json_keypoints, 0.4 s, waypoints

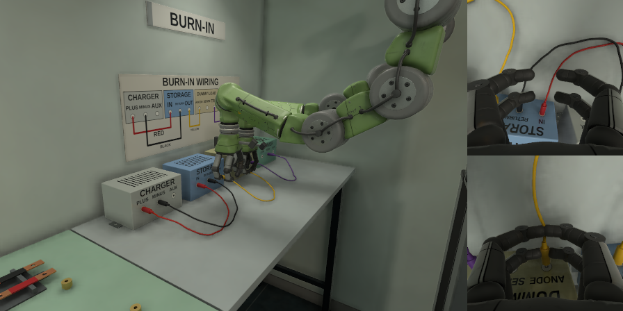R 608 -56 39, 0 1 -100, 7 100 1, 0, tips 18 -6 129, 18 5 130, -18 11 128, -18 -12 128. L 540 158 90, 0 0 -100, -16 99 0, 27, tips 19 22 131, 18 -22 130, -18 -22 131, -18 22 131. Base. Camera 52 879 397, 53 -81 -25, -84 -55 1
{"right": {"points": [607.5, -56.6, 158.8, 607.0, -65.9, 38.8, 608.4, -45.9, 38.9], "thumb": [18.1, -5.9, 129.3], "index": [18.4, 4.5, 130.0], "middle": [-18.4, 11.0, 128.3], "ring": [-18.4, -12.0, 128.4]}, "left": {"points": [540.4, 158.0, 210.0, 536.4, 180.9, 89.9, 544.2, 134.1, 90.1], "thumb": [18.9, 21.7, 131.0], "index": [18.4, -21.8, 130.4], "middle": [-18.4, -22.0, 130.6], "ring": [-18.4, 21.8, 130.6]}, "base": [0.0, 0.0, 0.000]}

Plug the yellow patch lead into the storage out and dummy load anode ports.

{"right": {"points": [613.0, -56.2, 158.6, 612.7, -65.5, 38.6, 614.1, -45.6, 38.7], "thumb": [18.4, 6.8, 119.4], "index": [18.4, -17.0, 112.5], "middle": [-18.4, -8.4, 115.6], "ring": [-18.4, 8.5, 115.6]}, "left": {"points": [540.9, 157.8, 210.0, 536.9, 180.7, 89.9, 544.7, 133.8, 90.1], "thumb": [18.9, 21.6, 131.0], "index": [18.4, -21.5, 130.2], "middle": [-18.4, -22.3, 130.9], "ring": [-18.4, 21.6, 130.5]}, "base": [0.0, -0.1, 0.000]}
